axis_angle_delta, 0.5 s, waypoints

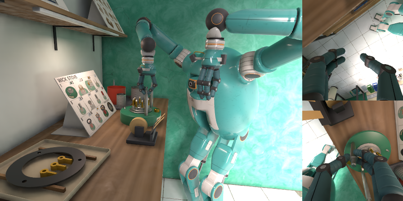R 407 -111 189, 0 0 -100, 52 -85 0, 6, tips 0 -13 145, 12 10 145, -12 10 146. L 403 287 257, 1 0 -100, -96 -27 -1, 35, tips 0 27 145, 12 -25 146, -12 -25 147. Base. Camera 919 722 386, -53 -81 -24, -84 54 4

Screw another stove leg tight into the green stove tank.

right position: 0.0 0.0 0.1; rotation: 0.00 0.00 -1.00 26.0; gripper: 0.0; thumb: 0.0 1.3 -0.6; index: 0.0 -0.8 -0.3; middle: 0.0 -1.1 -0.5
left position: 0.0 0.0 0.0; rotation: -0.32 -0.89 0.33 0.1; gripper: 3.5; thumb: 0.0 0.0 0.0; index: 0.0 0.1 0.0; middle: 0.0 0.0 0.0
base: 0.0 0.0 0.0
